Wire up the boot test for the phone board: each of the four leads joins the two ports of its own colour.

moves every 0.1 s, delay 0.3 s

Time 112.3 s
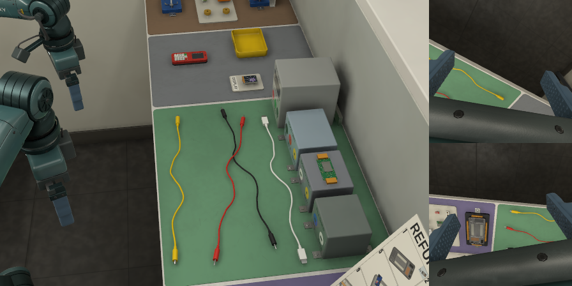C545 R431679397500600500455500589110e408647329 L416701490500600500455500589110e344657510

hold
B502501499
B506505496
B512510492
B518514489
B523518486
B529522482
B533526479
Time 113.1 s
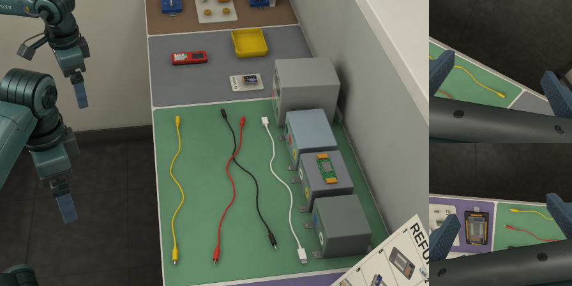C545 R432679399500600500456500590110e409647331 L419701492500600500457500590110e347657513

B537529477
B541531475
B543533473
B545534472
B546535471
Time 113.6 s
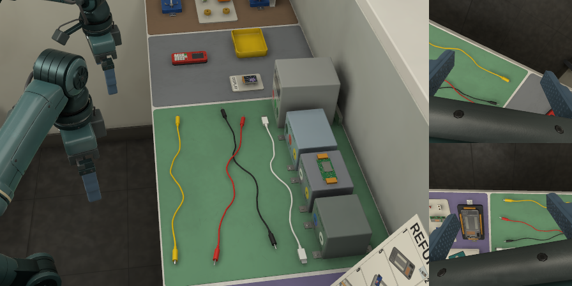C545 R441679410500600500462500593110e413647344 L434701504500600500463500593110e364657530

B546535471
B545535472
B544534473
B542532474
B539530475
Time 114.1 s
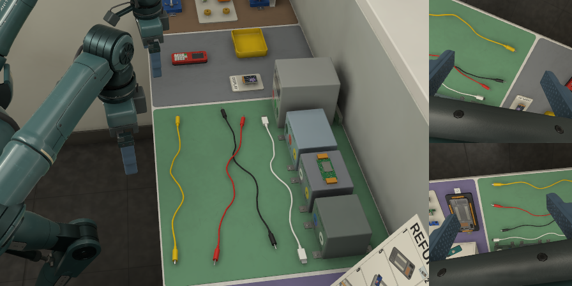C545 R457679427500600500474500596110e421647363 L462701521499600500474500597110e393657553

B535527477
B531524480
B526520484
B521516487
B515512491
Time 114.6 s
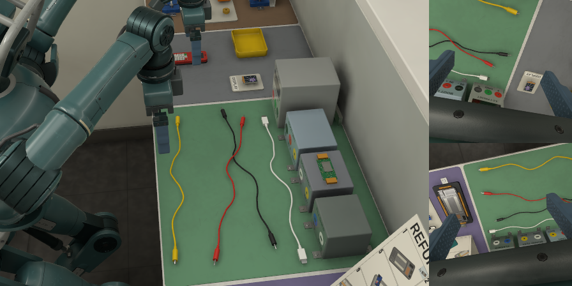C545 R472679439500600500483500599110e430647380 L485701532499600500484500599110e420657571

B509508494
hold
hold
hold
hold
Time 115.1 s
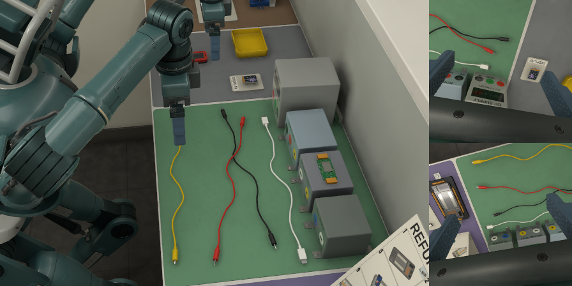C545 R478679444500600500487500599110e434647387 L495701536499600500487500599110e434657578

hold
R501501499499504500500 L501501500501497500500
R501503497499508500491 L503502499501492500493
R502506494498515499500e502504496 L507505498502485499500
R504510491497523498485e502504495 L509508498503478499489
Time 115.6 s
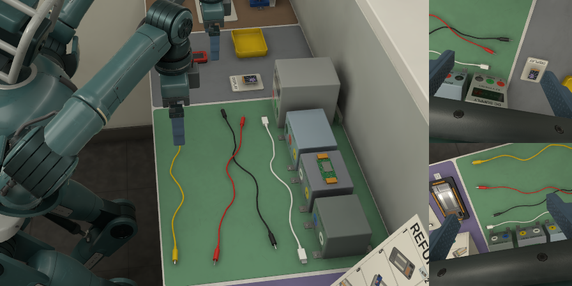C545 R478679443500600500488500599110e434647387 L495701536500600500487500599110e434657578

R506515489495532497500e503505495 L512511497505470498500
R506518488494539496485e503506495 L515514497506463496489
R507521486494544495500e503507495 L517517497506457495500
R508524485494548493482e503505495 L517518497506453493487
R508525486495549491500e506508494 L517520498507452491500e513503481
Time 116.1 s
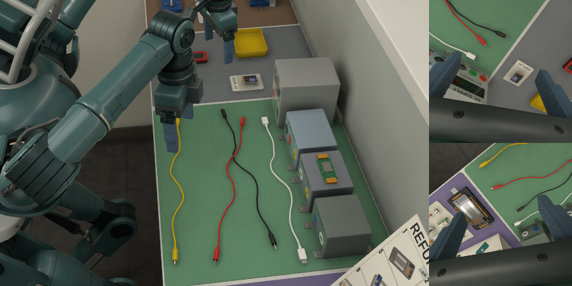C545 R480685439502600493531506595086e435649385 L499705535501600507448494585090e436656574

R508525486495549489482e506508495 L517520498506453490488e515508484
R509526486495549487500e506508496 L517521499506453489500e515511485
R509526486495549486483e505505498 L517520500506453487488e515511485
R508526486496548485500e506507497 L516520500505453486500e516515488
R508525486496548484482e506507498 L516520500505454484488e514514487
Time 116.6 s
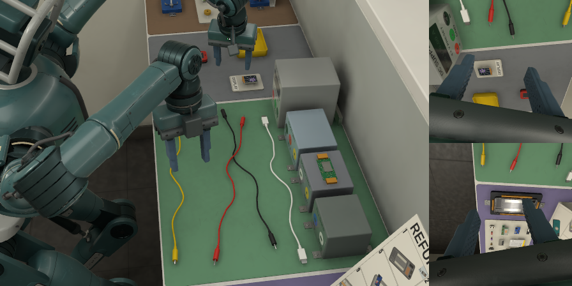C545 R485698431505598479594502533051e438653382 L509715534503598521401500513063e443657563

R508526485497548482500e507508497 L515521500505455483500e514515487
R507526485497547480493e506506498 L514520501505455482497e513516488
R507525485497546479500e508509497 L514520501504455480500e513518489
R507525485498545478500e508509499 L514520502504455479500e512518487
R506525485498545477500e509511497 L513520502504456478500e511519488
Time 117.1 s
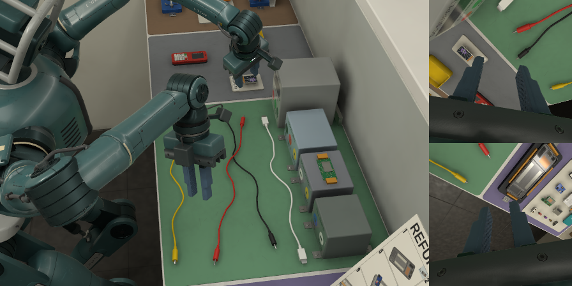C545 R489713423509593465580472447022e441657381 L517727534505593536431529434040e451664555

R505524485498545475500e510512497 L512520501504457476500e510517486
R505525485499544474500e509511498 L512520501504458475500e510519488
R505525484499543473500e510515496 L511519502504459474500e509520487
R504525485499542471500 L510520501503459473500e507519486
R503525486500541470500 L509520501503460472500e507522488
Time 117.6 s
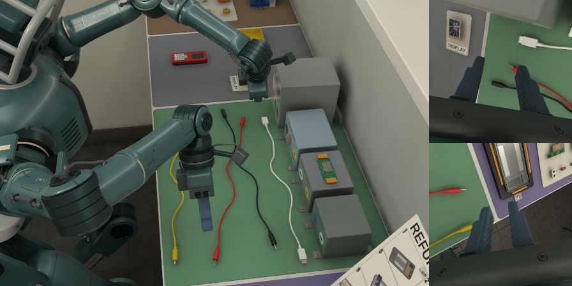C545 R493727415512586451496451413022e446662380 L525738535508587549517548414040e458674548

R502523487500537471500e510518496 L508519501503464472500e507521488
R502521487500533473500 L508517500502468474500e505519487
R502518489500527477500 L507514500502474478500e504519490
R501513493500521482500 L504511501501480483500e504516494
R501508496500514488500 L504509502501486488500
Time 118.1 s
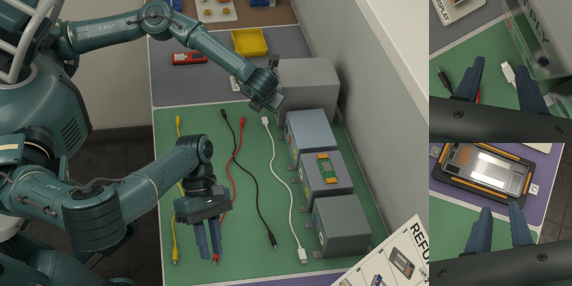C545 R495740407516578440418476448022e451670379 L530749536510578561587523457040e462686541

R502506497500508493500 L504508504501491493500
R501503499500504497500
hold
hold
hold
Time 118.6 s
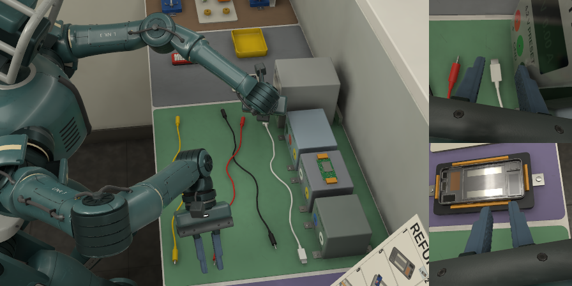C545 R495746403517574435403500475022e454674379 L531752534511574567599499484039e463692536

hold
R502501501500500500500
hold
R502501501
R502500501
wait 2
L503508506
L502512507499500501500
L501518507
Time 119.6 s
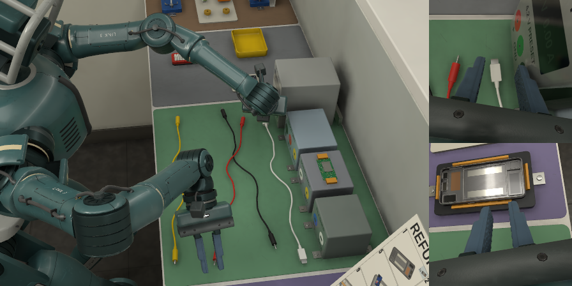C545 R495746403517574435403500475022e454674379 L531752534511574567599499484039e464693536

L500522507
L499523506
L499520504
L499514502
L500508500
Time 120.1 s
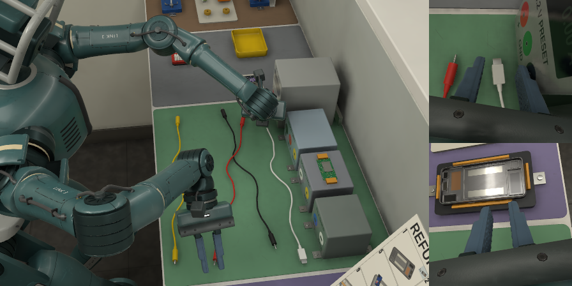C545 R495746404517574435403500475022e454674379 L531759536511574566599499485040e464695538

L500507500
L500507500499500501460
R501501500
hold
hold
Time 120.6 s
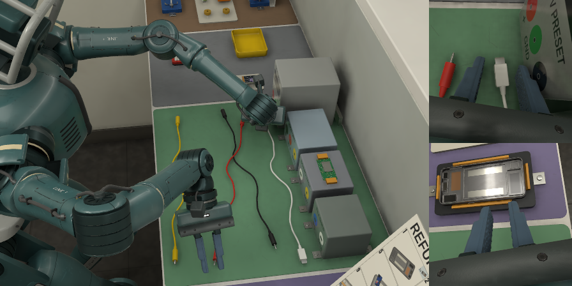C545 R495746403517574435403500475022e454674379 L530763537510574567599500485040e464698538

hold
hold
hold
hold
L501506500499501500510
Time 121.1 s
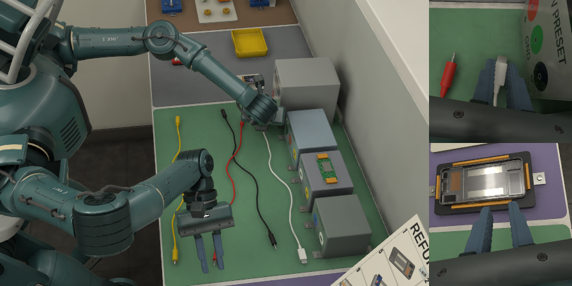C545 R495746403517574435403500475022e454674379 L530763537509574567599501485014e464698537

L501505500499501500506
hold
L499504500
L499504498
L498504495
L498506495
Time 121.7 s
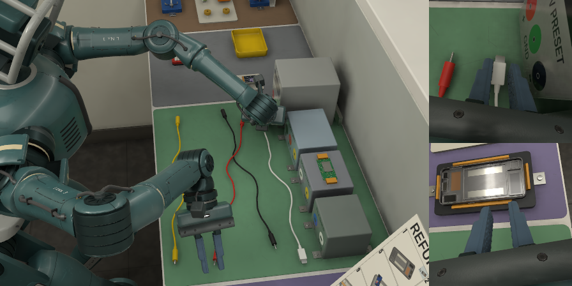C545 R495746403517574435403500475022e454674379 L530763537510574566599500485020e464698537

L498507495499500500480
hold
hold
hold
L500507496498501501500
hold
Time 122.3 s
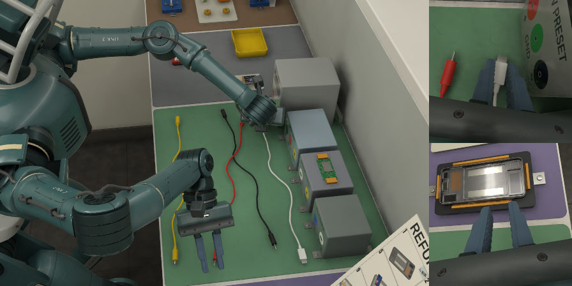C545 R495746403517574435403500475022e454674379 L530763536510573567599499485015e464698537

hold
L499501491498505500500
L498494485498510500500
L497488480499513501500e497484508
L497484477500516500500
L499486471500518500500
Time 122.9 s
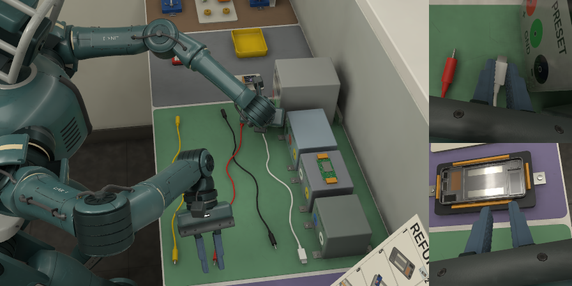C545 R495746403517574435403500475022e454674379 L530763535512574567598500483014e464697537

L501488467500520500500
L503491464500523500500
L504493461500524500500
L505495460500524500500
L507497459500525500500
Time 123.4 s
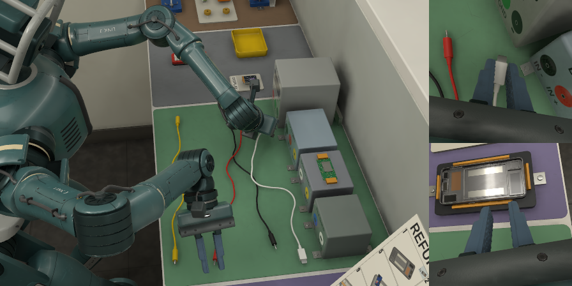C545 R495746403517574435403500475022e454674379 L529756521531574559588500453015e463689539

L507498459500525500500
L507498460500524500500
L507499462499523500500
L507500464499521500500
L506500468500519499500
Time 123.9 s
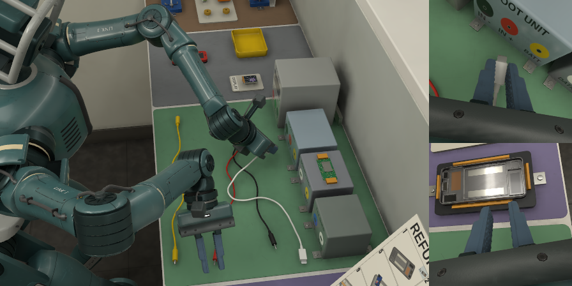C545 R495746403517574435403500475022e454674379 L533753496556574536554501416014e462686534

L505501472500517499500
L505501478499513500500
L504500483499510500500
L502500490500506500500
hold
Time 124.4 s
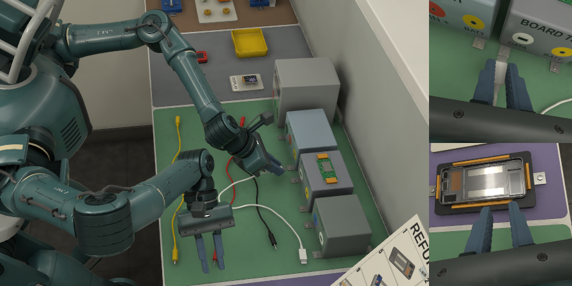C545 R495746403517574435403500475022e454674379 L537754479566574513520500402014e462687531

hold
hold
L502500501
L506500501
L511501502500500499500
L515501502500500498500
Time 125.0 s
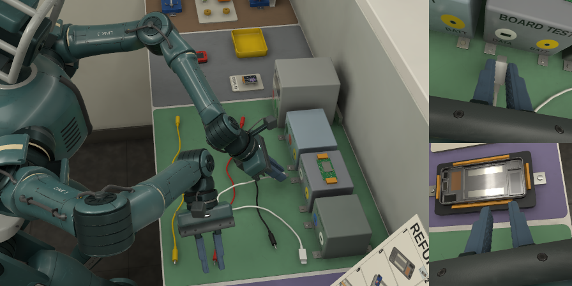C545 R495746403517574435403500475022e454674379 L538754475566574508512500401014e462688530

L514500502
L511500502
L509499501
L509499502500500499500
L510497504500500498500
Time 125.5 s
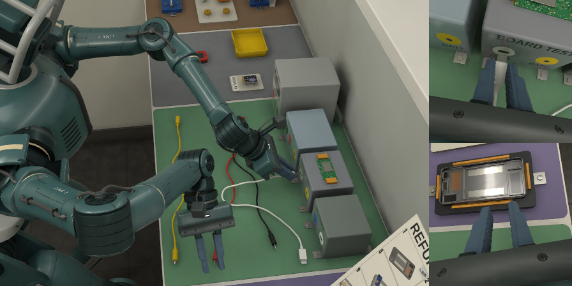C545 R495746403517574435403500475022e454674379 L544754476567573509513500401014e463691529

L512496506501500497500
L513496507
L512496507
L512496507
L511496507
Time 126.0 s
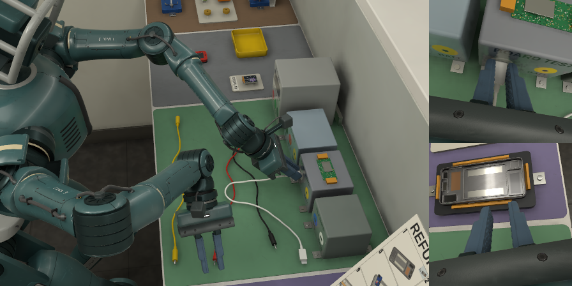C545 R495746403517574435403500475022e454674379 L547754477568573508512500401014e463694527

L508497505
L504498502500499497500
L501499501500499498500
L499499500
L499499500501500500500
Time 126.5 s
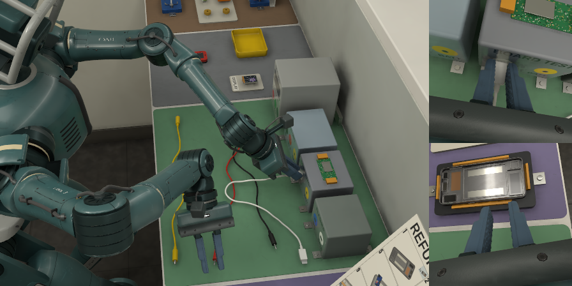C545 R495746403517574435403500475022e454674379 L547754477567574508512500401014e463694527

hold
hold
L499499500500500500511
hold
hold
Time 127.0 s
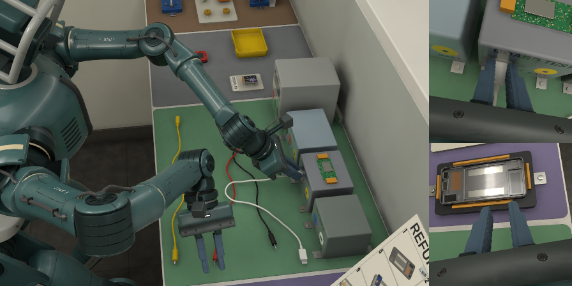C545 R496746403517574435403500475022e454674379 L547754477567573509512500401014e463694527

hold
hold
R498498502500501500500 L498495500500499500500
R496496504500502500500 L495489499500498500500
R495495506500503500500 L491486501500496500500e497485500
R495495508500503500500 L488486505500492500500
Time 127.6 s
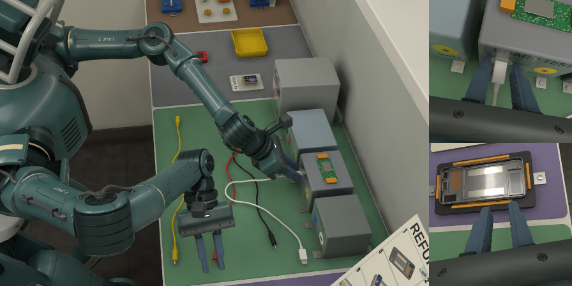C545 R495746403517574435403500475022e454674379 L547753477567573509512500401025e463694527

R495496509500504500500 L485489514500488500500
R496497510500505500500 L483492522500485501500
R497498512500505500500 L481494531500482501500
R497499513500505500500 L478497536500479500497
R499502513500506500500 L478498542500477500500
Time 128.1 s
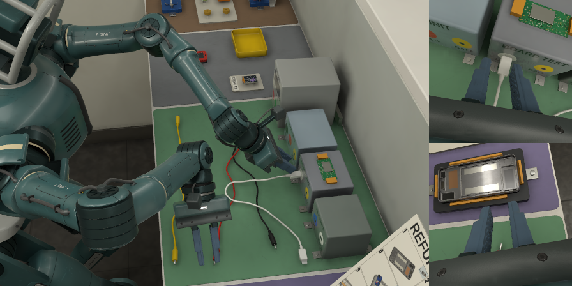C545 R493743407513574434402500481022e456672382 L541747479566573517524500403025e461687528

R500504513501506500500 L477498545500475501500
R502506513501506500500 L477500547500474501500
R503508513500506500500 L477501548500473501500
R504510514500506500500 L478504548500473501500e498495517
R505511513500505500500 L480506546500473500500
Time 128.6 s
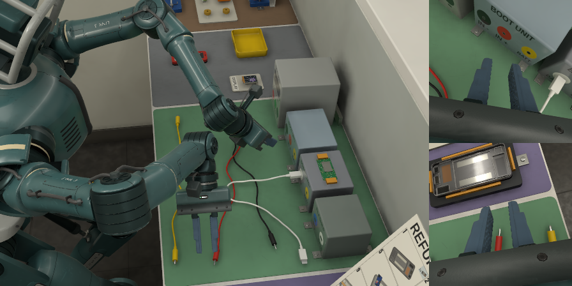C545 R492744414506574433400500491022e460672388 L530745500554574541561500420022e460680536

R506511511500505500500 L482508542500474500500
R506511510500505500500 L484511537500476501500
R505510509500503500500 L487514530500479501500
R504508506500502500500 L491514522500483500500
R502504503 L495508511500491500500
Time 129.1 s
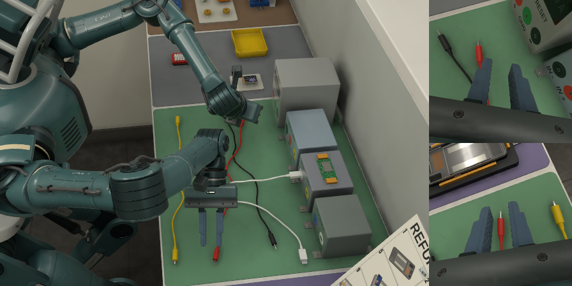C545 R494749421498574433400500502022e467675397 L518747525528574561591499460022e460678546

R501501501
R500500500 L500500500500500500500
hold
hold
L500499500
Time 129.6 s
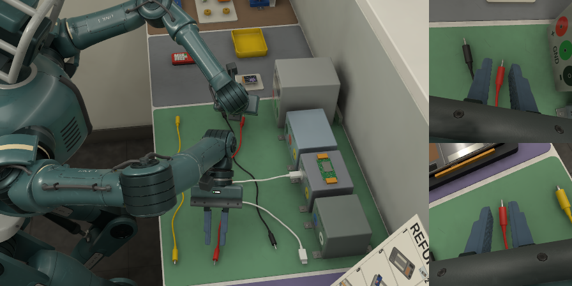C545 R496752424496574433400500506022e469678400 L513752535511574566599500483022e460682550

R499499499
L500499500
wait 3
R500503500 L501503500
R501506499 L501507500
R502512499 L502513499
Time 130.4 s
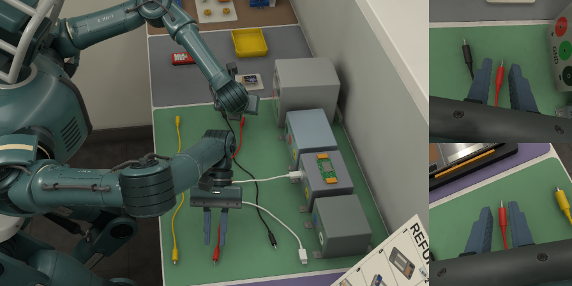C545 R496752424496574433400500506022e469678400 L513752535512574566599500483022e460682550

R501516500 L503517499500499500500
R501517500 L503519499
R501516500 L502517499
R501512500 L501513499
R500508500 L500508500
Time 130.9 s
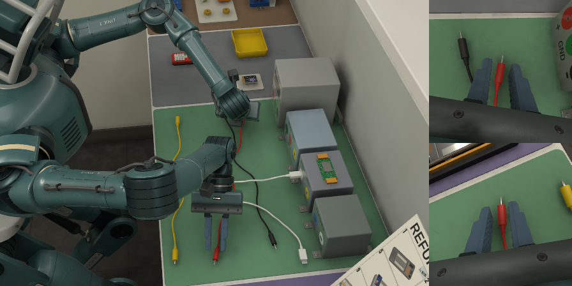C545 R496758423496574433400500506022e470680401 L514758534511574566599500484022e462685548

L500504500
hold
R500503500501501500500
R500503500501501500479 L500501500499500500477
R500502500501500500500
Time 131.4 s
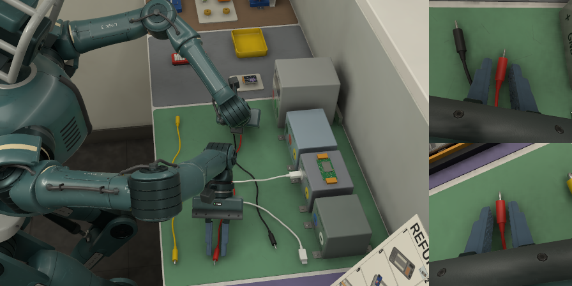C545 R497762423496574433400500506022e472683402 L515763534511574566599500484023e463689547

hold
L502500500
R501502499
hold
hold
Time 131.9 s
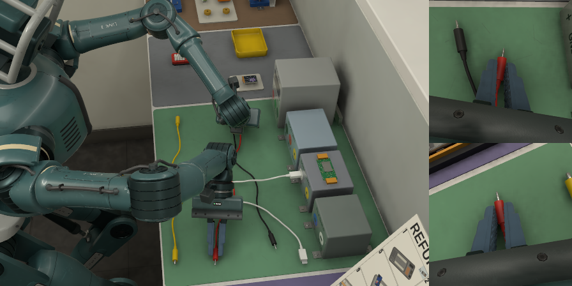C545 R496762424495574433400499507011e472683402 L514763534511575566599500484010e463689548

hold
hold
L500501500
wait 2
R503496504500496499500 L501499501500503500500
R506490509500493499500 L501496502500507500500
R507485516500489500500 L502493504500510500500
R509484521500486500500 L502492505501511500500
R512486526500484500500e501488519 L503492506501514500500
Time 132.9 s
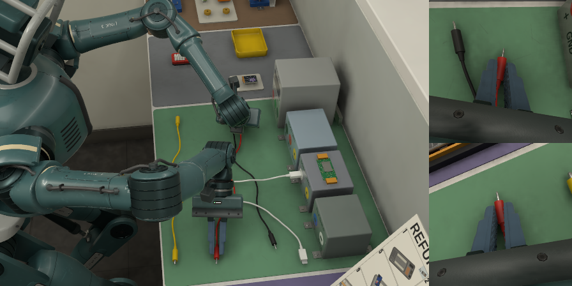C545 R497761425498574433400500503011e472683402 L515763534513574565598500480010e462689548

R514489531500481500500 L503491508500516500500
R515491535500479500500 L504492509499517500500
R517493538500478500500 L505493509500519500500
R519495541500476500500 L505494509500520500500
R519497543500475500500 L505494509500521500500e488497530
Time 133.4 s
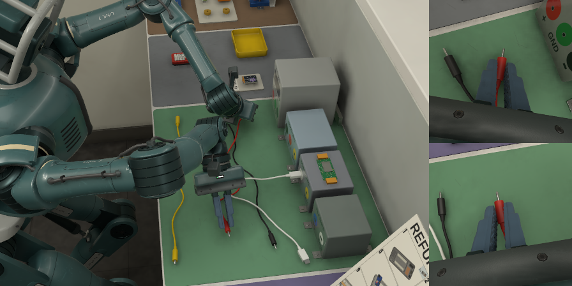C545 R503754439518574436404500473011e472677410 L516758538530574560590500456010e459682556

R520497545500475500500 L505495510500521500500e487500532
R521498546501474500500 L506496510500521500500e486500530
R520499546501474499500 L506497510500521499500e484504533
R520501546500474499500 L505497510500520499500e484509533
R520501545500473500500 L505498509500519500500
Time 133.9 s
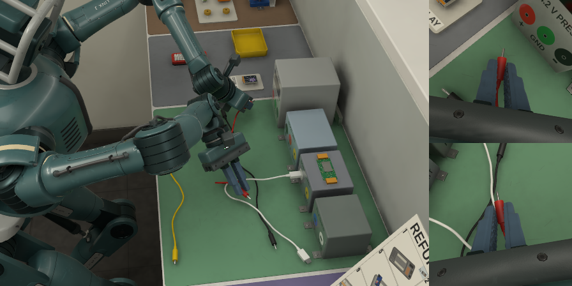C545 R512751459542574448423499436011e473677423 L519756543548575546569500428010e453679571

R519501543500473500500 L506498508500519500500
R518501540501474500500 L506498508500518500500e483507524
R517502538501475500500 L505499508500517500500e484512523
R515503534500476500500 L504500507500515499500
R513502529500478500500 L504499505500512499500
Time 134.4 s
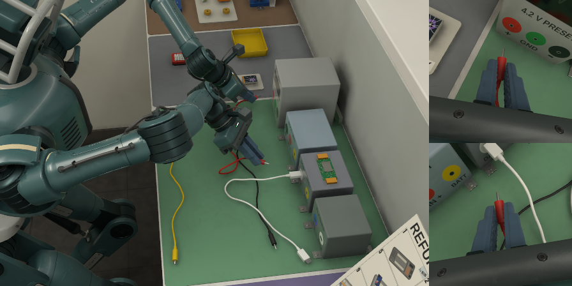C545 R524751487563574479468500405011e474679432 L522754548563574522533500406010e444681587

R511501523501482500500 L503499504500509500500
R508501516501486500500 L502500504500507500500
R504500509 L501500502500504500500
R501500503500498499500
hold
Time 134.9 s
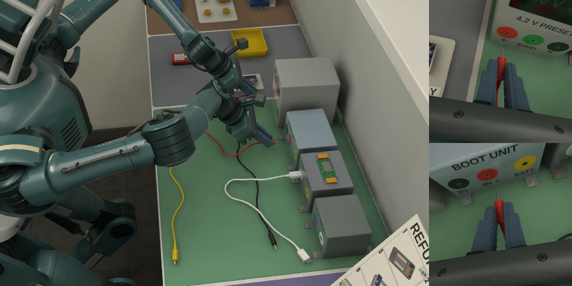C545 R532752503567574506508500400011e475683434 L524754551567574506510500401010e437685596

R500501499500500500500 L500500500
hold
R502500499 L503501500
R505500499 L506501500
R509501499 L510502499500500501500
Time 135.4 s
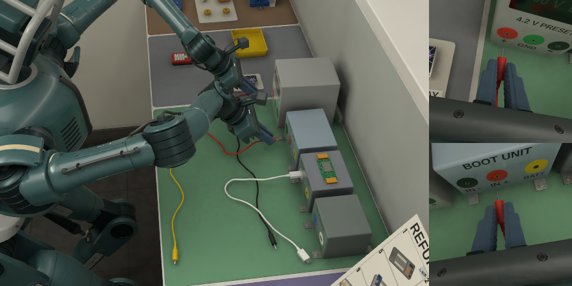C545 R532753505567574509513500401011e475683434 L524754552567574505508500400010e436685596

R511502499 L512502499
R510502500e500501504 L511502500
R508500500 L509500501
R508498500 L509499501500500499500
R508499500 L509498501
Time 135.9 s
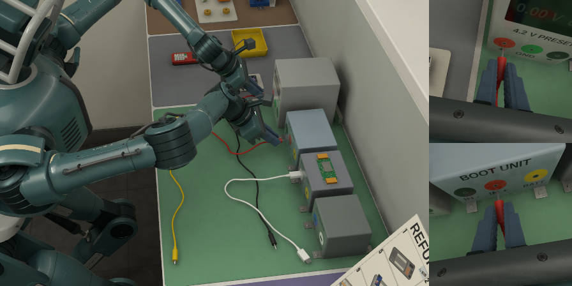C545 R536753504567574509513500401011e476685434 L529755551566575505508500400010e439686594

R510499498500500499500 L510497502500500498500
R511498497500501498500 L513496503500500497500
R513497496500501497500 L512496503
R514497495 L513496503
R516497495 L512496503
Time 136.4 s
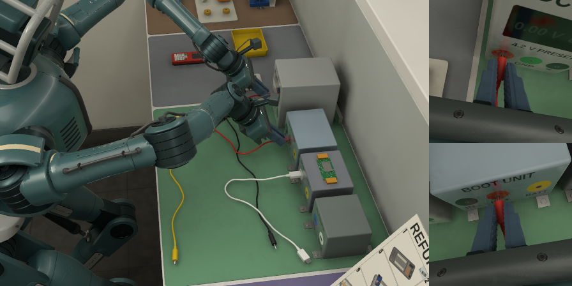C545 R540753505566574510514501401011e476686435 L532755552566575504507499400010e441686593

R517497496
hold
R512497495 L508496501
R508498496 L505498500
R504500498499502498500 L502499499500500499500
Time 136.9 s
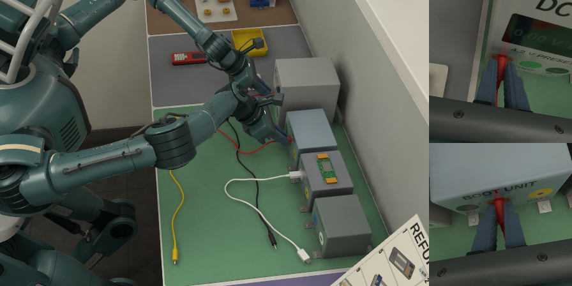C545 R541753505566575510514501401011e476687435 L534755553566575504507499400010e442687592

R501500498 L500500498
R500501498500501500500 L498500498500500500500e500495498
R499501498 Le500496498
hold
hold
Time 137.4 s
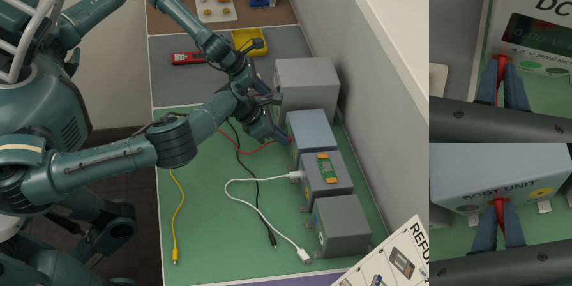C545 R541753505567574509513500401011e476686436 L534755553566575505508500400010e441687592

hold
R499501498499501500511 L498500497500500500511
hold
R499500499
hold
R499496500500501501500 L499497501
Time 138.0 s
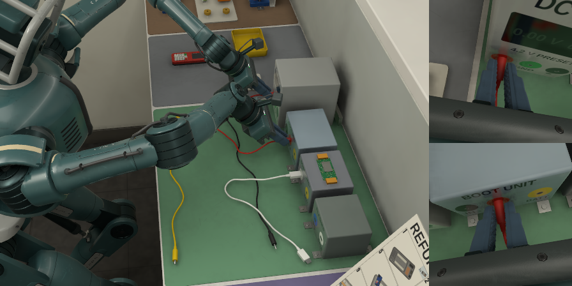C545 R541753505567574509513500401018e476687436 L534755552567574505508500400016e441686592

R497488499500503500500 L497492500500499500500
R496482495500506500500 L495488500500496500500
R495482489500508500500 L494488500500493500500
R495484482500511500500 L492490499500490500500
R495486476500514500500 L490491497500487500500
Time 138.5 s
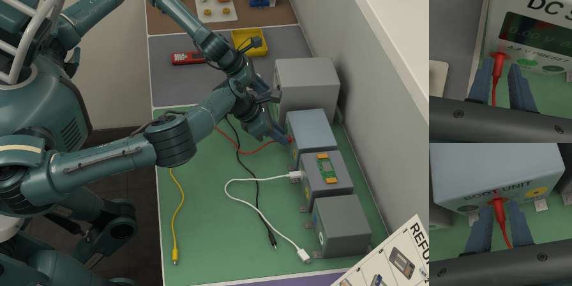C545 R540750504567574506509500400022e476685436 L532752552566574506509500400021e441685592

R495489471500516500500e496487492 L489493497500484500500
R496492467500517500500e496487492 L488496496500481500500
R496495464500518500500 L487497495500478500500
R496497462500520500500 L485498494500476501500
R495499460500521501500 L484499493500475501500e514493476
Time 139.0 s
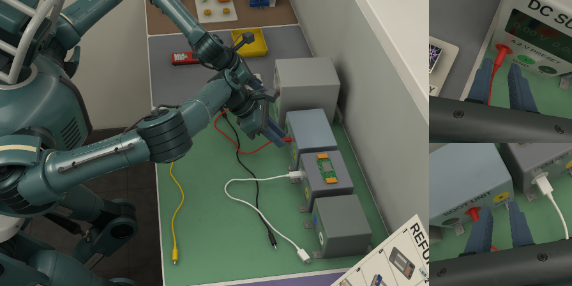C545 R538742494567574492488500401022e474678432 L528748551564574519529500404021e442682589

R494501458500521501500 L483499493500475500500e514494474
R494503457500522500500 L483500492500474500500
R495504458499522500500 L483501492500474500500
R495506459499522500500 L483502491500474501500
R494507460500521500500 L483502490500474501500
